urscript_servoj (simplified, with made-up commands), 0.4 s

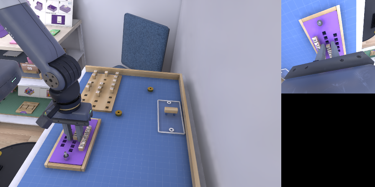R joints 16 49 93 0 38 -106, 482 -122 45, -1 0 -100, -100 0 1, 21. Torso joints 538. Base. Camera 689 -509 518, -4 80 -60, 100 8 5
servoj([0.2800, 0.8625, 1.6159, -0.0074, 0.6683, -1.8487])
rq_move(207)
set_torso([0.538])
set_base([0.000, 0.000, 0.0000])

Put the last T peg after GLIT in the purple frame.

servoj([0.2254, 0.7774, 1.6546, -0.0066, 0.7149, -1.7949])
set_base([0.000, 0.000, 0.0002])
